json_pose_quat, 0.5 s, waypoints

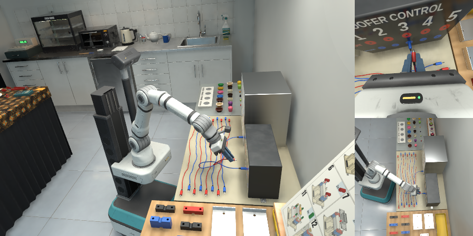R 704 -119 118, 56 11 -82, 19 -98 0, 11. Base. Camera 998 -1059 909, -45 75 -49, 88 46 -11
{"arm": {"position": [0.704, -0.119, 0.118], "rotation": [0.029, -0.950, -0.092, -0.297], "gripper": 0.011}, "base": [0.000, 0.000, 0.000]}

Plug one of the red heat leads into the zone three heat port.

{"arm": {"position": [0.718, -0.103, 0.115], "rotation": [0.046, -0.943, -0.145, -0.294], "gripper": 0.000}}
